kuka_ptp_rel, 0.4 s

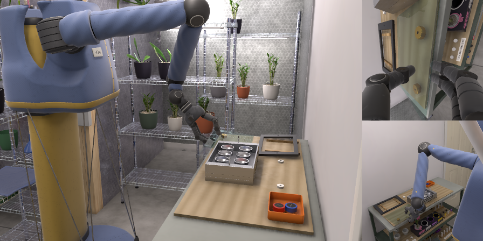R joints 102 -10 -134 117 -76 -44 47, 672 84 48, 71 -5 -70, -70 3 -71, 32, tips 0 -28 177, 15 26 178, -15 27 178. Torso joints 752. Base. Camera 870 -1510 551, -21 94 -26, 98 22 -1

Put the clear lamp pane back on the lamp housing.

PTP_REL {A1 0.23, A2 1.09, A3 0.28, A4 -0.53, A5 1.32, A6 -0.18, A7 -2.04}
GRIP(32.6)
